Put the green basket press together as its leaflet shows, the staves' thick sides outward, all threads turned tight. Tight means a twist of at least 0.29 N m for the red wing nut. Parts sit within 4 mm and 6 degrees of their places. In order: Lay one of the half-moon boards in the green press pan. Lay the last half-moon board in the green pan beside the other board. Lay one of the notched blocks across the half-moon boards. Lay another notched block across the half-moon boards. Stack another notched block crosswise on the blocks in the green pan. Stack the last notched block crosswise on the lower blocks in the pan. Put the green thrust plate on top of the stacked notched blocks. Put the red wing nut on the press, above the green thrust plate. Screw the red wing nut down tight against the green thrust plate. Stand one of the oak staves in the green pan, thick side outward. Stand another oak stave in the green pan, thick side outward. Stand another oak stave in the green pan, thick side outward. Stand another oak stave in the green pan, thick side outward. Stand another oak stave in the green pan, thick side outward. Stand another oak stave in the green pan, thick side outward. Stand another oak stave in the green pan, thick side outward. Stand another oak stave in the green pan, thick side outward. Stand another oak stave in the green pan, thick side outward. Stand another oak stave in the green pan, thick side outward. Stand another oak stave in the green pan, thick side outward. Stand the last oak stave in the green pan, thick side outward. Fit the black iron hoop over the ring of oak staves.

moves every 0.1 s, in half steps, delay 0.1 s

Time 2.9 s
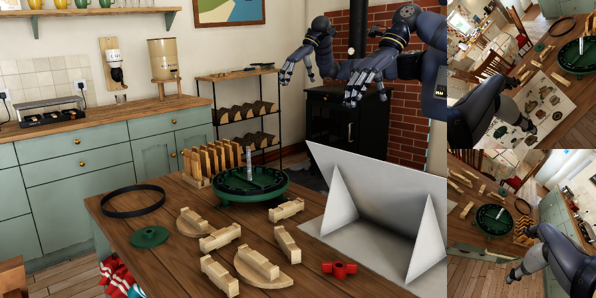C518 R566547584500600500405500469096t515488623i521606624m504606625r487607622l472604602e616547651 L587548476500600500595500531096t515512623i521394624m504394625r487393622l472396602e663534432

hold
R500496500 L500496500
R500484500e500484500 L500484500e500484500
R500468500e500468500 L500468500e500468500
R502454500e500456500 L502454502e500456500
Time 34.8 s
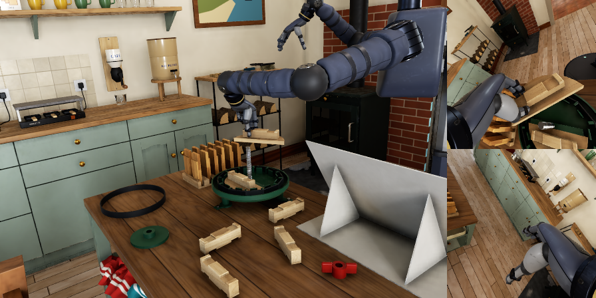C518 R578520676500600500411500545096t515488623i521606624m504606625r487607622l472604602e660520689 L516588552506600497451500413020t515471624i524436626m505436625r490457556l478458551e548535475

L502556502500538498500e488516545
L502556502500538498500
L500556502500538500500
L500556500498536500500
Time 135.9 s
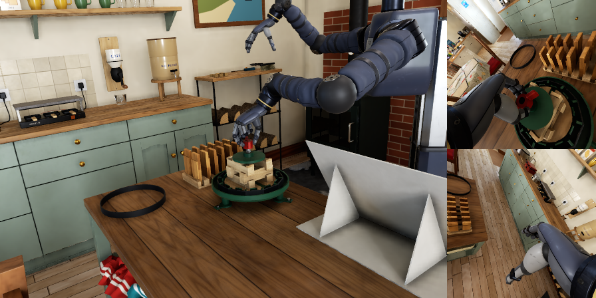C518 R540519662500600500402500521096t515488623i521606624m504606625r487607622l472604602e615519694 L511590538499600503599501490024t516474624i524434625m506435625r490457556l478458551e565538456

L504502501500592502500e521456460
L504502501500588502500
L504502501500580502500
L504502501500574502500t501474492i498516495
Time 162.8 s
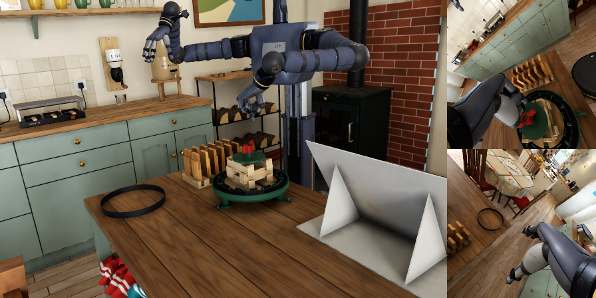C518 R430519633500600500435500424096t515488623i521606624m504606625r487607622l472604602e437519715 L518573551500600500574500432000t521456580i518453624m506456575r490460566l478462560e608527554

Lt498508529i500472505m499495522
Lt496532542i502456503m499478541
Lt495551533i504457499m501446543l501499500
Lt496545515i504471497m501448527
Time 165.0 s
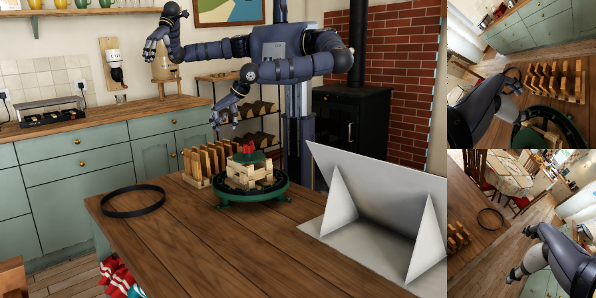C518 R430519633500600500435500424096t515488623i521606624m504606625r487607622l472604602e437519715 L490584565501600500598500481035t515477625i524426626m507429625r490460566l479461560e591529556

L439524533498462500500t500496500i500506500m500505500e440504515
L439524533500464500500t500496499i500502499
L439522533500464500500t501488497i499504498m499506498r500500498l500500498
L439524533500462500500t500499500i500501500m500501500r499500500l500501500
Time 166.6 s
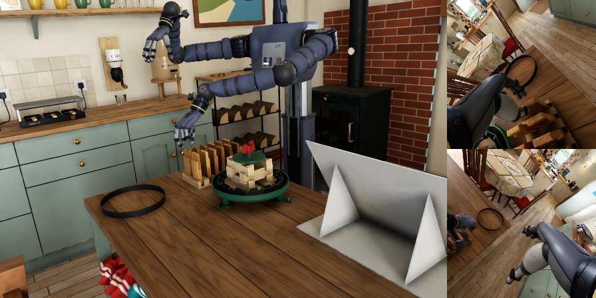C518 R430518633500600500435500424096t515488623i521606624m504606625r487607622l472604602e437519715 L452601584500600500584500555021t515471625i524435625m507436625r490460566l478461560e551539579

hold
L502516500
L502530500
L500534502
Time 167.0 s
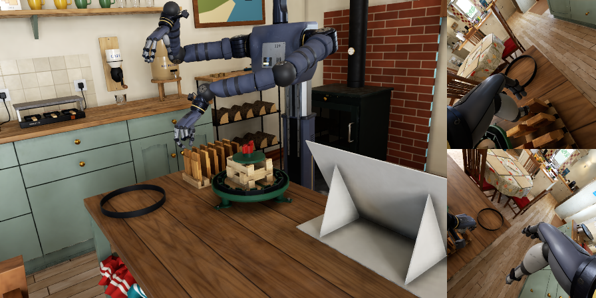C518 R430519633500600500435500424096t515488623i521606624m504606625r487607622l472604602e437519715 L452604584500600500584500555021t515471625i524435625m507436625r490460566l478461560e551540579

L500528502
L500518502
hold
hold
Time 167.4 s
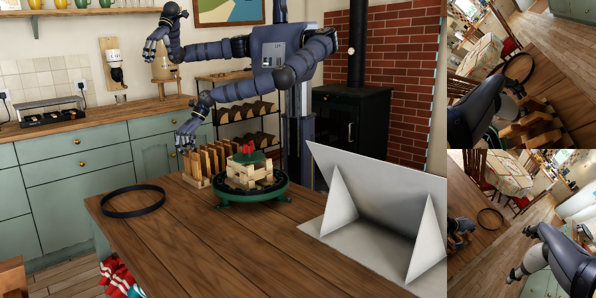C518 R430519633500600500435500424096t515488623i521606624m504606625r487607622l472604602e437519715 L452609585500600500584500555021t515471625i524435625m507436625r490460566l478461560e551543581

hold
Lt500494500i500505500m500505500
L502502500
L502504500t500494500i500506500m500505500
L502504502t500494500i500506500m500505500
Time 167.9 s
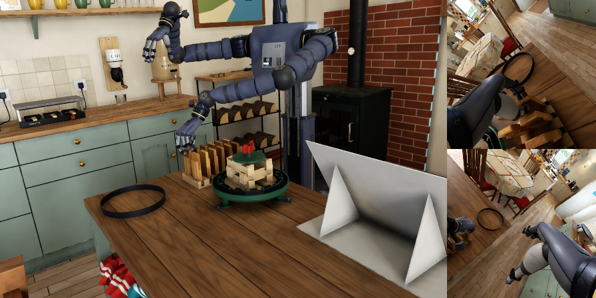C518 R430519633500600500435500424096t515488623i521606624m504606625r487607622l472604602e437519715 L453609585500600500584500555012t515466625i524439626m507440625r490460566l478461560e551543580

Lt500499500i500506500m500505500
Lt501496498i500502499m500501499
Lt501490496i499503498m499503498r500500498l501500499
Lt502483494i499504497m499504497r500500497l501500497
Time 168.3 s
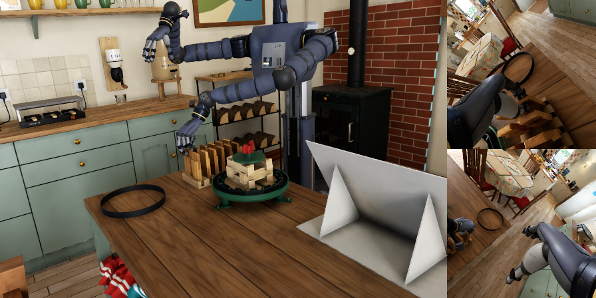C518 R430518633500600500435500424096t515488623i521606624m504606625r487607622l472604602e437519715 L453609585500600500584500555009t515466625i524443626m507442626r490460566l478461560e551543580

L500496500t502484495i498506498m499506497
L500474500r500500497l501500497
L500446500500498500500i499508498m500507497r500500497
L500420500500492500500t501487496i499508497l501499498e497458484
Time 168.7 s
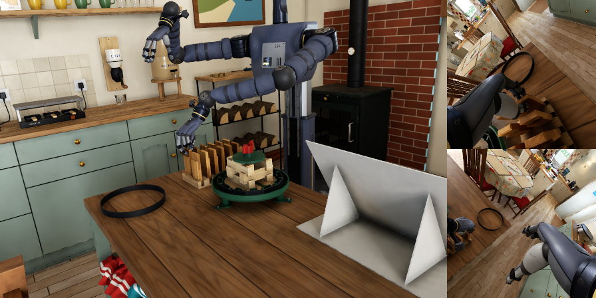C518 R430519633500600500435500424096t515488623i521606624m504606625r487607622l472604602e437519715 L453606585500600500584500555007t515464624i523441626m506442625r490460562l479461556e551541579

L500400500500488500500r500500497l500500498e493448485
L502390500500484500500e492442487
L502392500502480500500t502486495r500499497l500500498e489446494
L508400490502478498500e495446493
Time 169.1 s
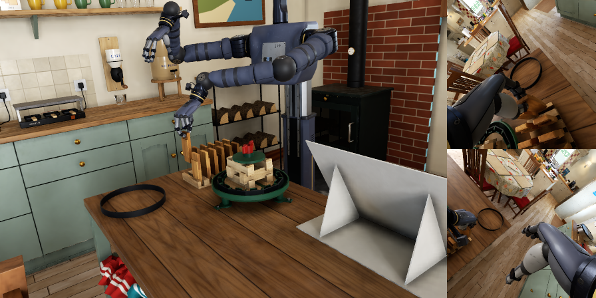C518 R430519633500600500435500424096t515488623i521606624m504606625r487607622l472604602e437519715 L453585585499600500578501563007t515464624i524442625m507442625r490460559l479461554e550529576

L516410479500478498500
L536428453500478500500r499499498l500499499
L553446433500476500500
L565464419500476500500
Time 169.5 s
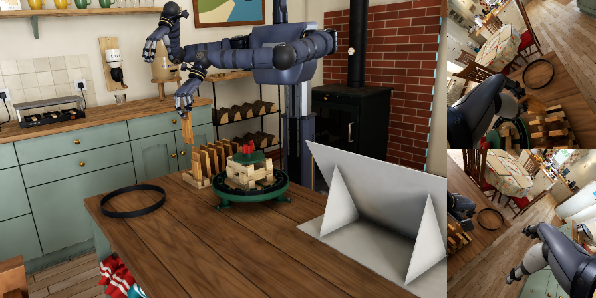C518 R429519634500600500435500424096t515488623i521606624m504606625r487607622l472604602e437519715 L458567578500600500566500575007t515464624i524442625m507442625r490459557l479460552e554521571

L566476417500478500500r500498499l500499499e554488460
L568486415500478498500e560486461
L566488417500480498500
L568490416500480498500
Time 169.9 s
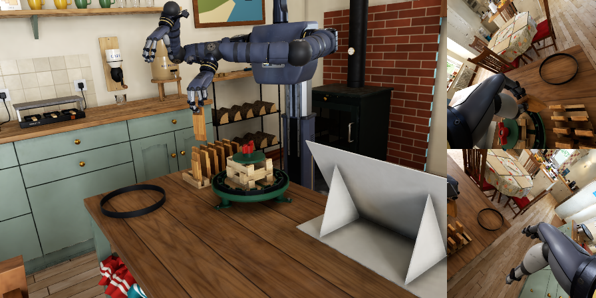C518 R430519633500600500435500424096t515488623i521606624m504606625r487607622l472604602e437519715 L473563560500600500552500585007t515464624i524442625m507442625r490457556l478459551e567519563

L568490415500480500500
L568490415500480500500e557496476
L568490415500480500500e555488478
Re500502500 L568490415500478500500
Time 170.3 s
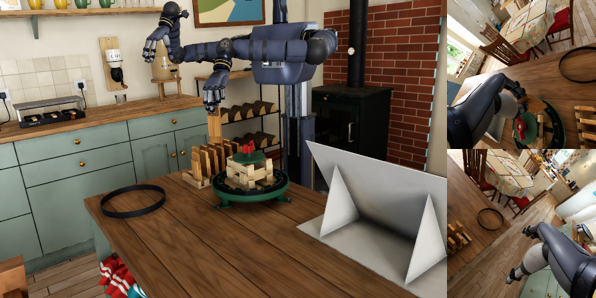C518 R430518633500600500435500424096t515488623i521606624m504606625r487607622l472604602e437519715 L487560542500600500539500592007t515464624i524442625m507442625r490457556l478459551e580518557

L568492416500478498500
L566492417500480500500
L566504417500478500500
L565516419500476500500
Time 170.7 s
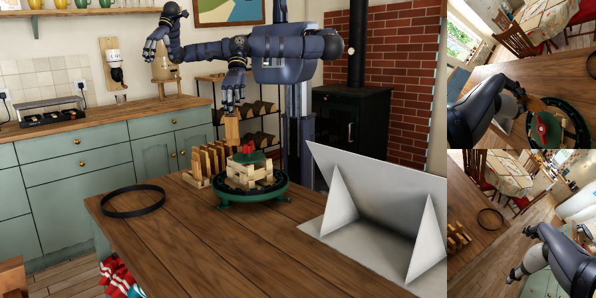C518 R430519633500600500435500424096t515488623i521606624m504606625r487607622l472604602e437519715 L502559524500600500524500597007t515464624i524442625m507442625r490457556l478459551e591517555

L556536429500474500500
L536560453500476500500
L518580476500478498500
L505594495500480498500
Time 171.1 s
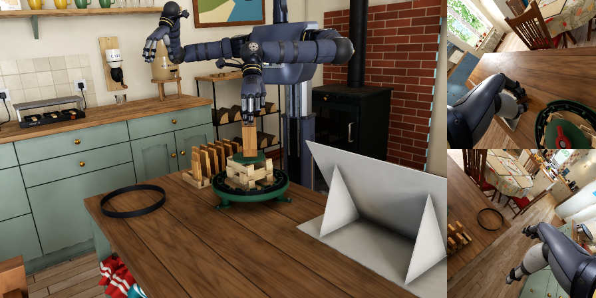C518 R430518633500600500435500424096t515488623i521606624m504606625r487607622l472604602e437519715 L513569511500600501506499600007t515464624i524442625m507442625r490457556l478459551e593523555

L500596500498482500500e485540509
L500578500498488500500e485528507
L500552500
L500526502
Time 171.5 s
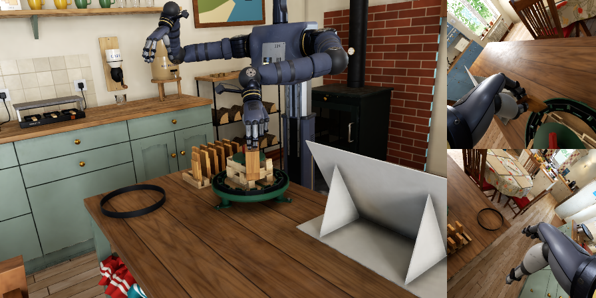C518 R430519633500600500435500424096t515488623i521606624m504606625r487607622l472604602e437519715 L513587511500600500495500600007t515464624i524442625m507442625r490457556l478459551e590530556

L500512502
hold
hold
hold
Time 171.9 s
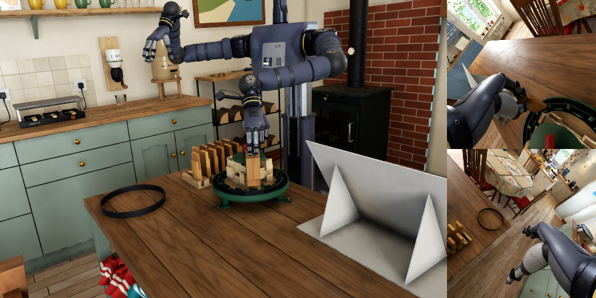C518 R430519633500600500435500424096t515488623i521606624m504606625r487607622l472604602e437519715 L513589511500600500495500600007t515464624i524442625m507442625r490457556l478459551e590531556

hold
L500510502500498500500
L501522504
L501528504500498500500
L501528504
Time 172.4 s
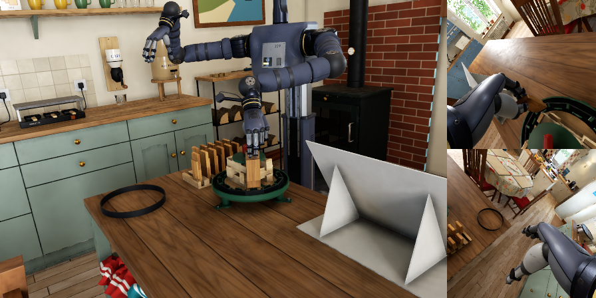C518 R430519633500600500435500424096t515488623i521606624m504606625r487607622l472604602e437519715 L513592511500600500494500600007t515464624i524442625m507442625r490457556l478459551e589533557

L501530504498500500500
L501528504496500501500
L500518502
hold
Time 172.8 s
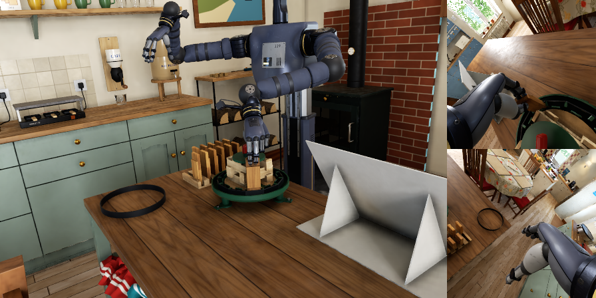C518 R430519633500600500435500424096t515488623i521606624m504606625r487607622l472604602e437519715 L513599512500600499494501600007t515464624i524442625m507442625r490457556l478459551e589536558

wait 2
Lt500493498i499504499m500504499
L500498500t501500500i500501500m500501500
L500496500t500501500i500498500m500498500
L500496500t500502500i500497500m500497500
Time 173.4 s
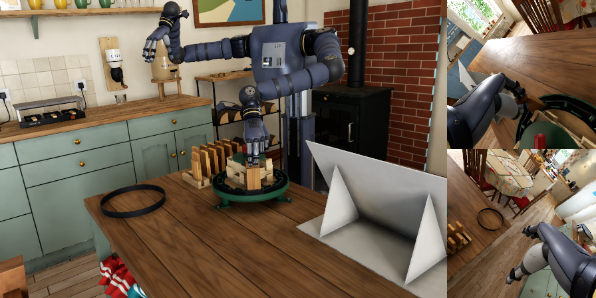C518 R430519633500600500435500424096t515488623i521606624m504606625r487607622l472604602e437519715 L513599512500600498494502600010t515466625i524441626m507441626r490457556l478459551e589535558

L502496500t500503500i500496500m500496500
Lt500505500i500495500m500496500r500501502l500501501
Li500497500r500503503l501503503
Li500498500r500501505l501502505
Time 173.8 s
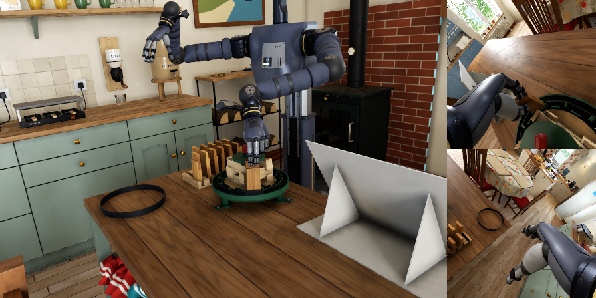C518 R430518633500600500435500424096t515488623i521606624m504606625r487607622l472604602e437519715 L513598512500600498494502600019t515470624i524436625m507436625r490458558l478460552e589535558

Lr500501503
L500496500r500500502l500500502
L498482502r500500502l500500502
L495464505500502500500r500500502
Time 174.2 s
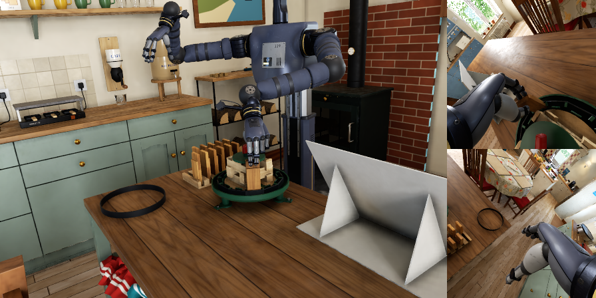C518 R430519633500600500435500424096t515488623i521606624m504606625r487607622l472604602e437519715 L513597512500600498494502600020t515471624i524435626m507436625r490459561l478461556e589535557

L482460522500510498500r500500502
L465462543500520498500r500500502l501500502e491480497
L450462560500530500500r500500502e487480498
L441464570502534500500r500500502e484482501
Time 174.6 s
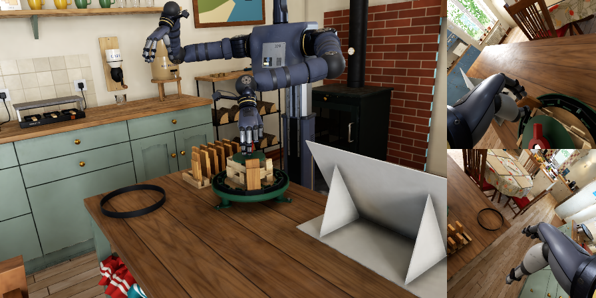C518 R430518633500600500435500424096t515488623i521606624m504606625r487607622l472604602e437519715 L506588520500600498508502600020t515471624i524435626m507436625r490459564l479461559e588531557

L438464572502536500500l500500501e474484503
L438466572502536500500r500501501
L440472572502536500500r500501501
L440484572500536502500
